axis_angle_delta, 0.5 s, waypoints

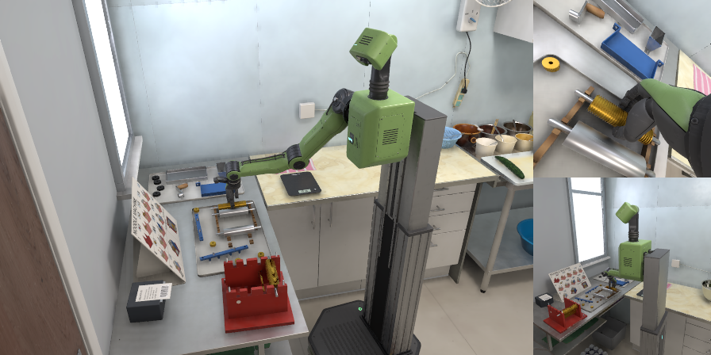R 505 -442 866, 2 24 -97, -10 -96 -25, 29, tips 15 24 124, 24 68 125, 6 68 125, -10 41 57. Base. Camera 818 1255 1973, -24 -84 -49, -96 29 -3

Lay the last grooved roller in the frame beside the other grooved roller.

position: 0.0 0.0 1.9; rotation: -0.96 0.28 -0.03 0.7; gripper: 1.4; thumb: 0.3 2.8 -0.9; index: -0.2 -1.5 -0.4; middle: 0.0 -1.5 -0.6; ring: 0.0 0.0 -0.1
base: 0.0 0.0 0.0
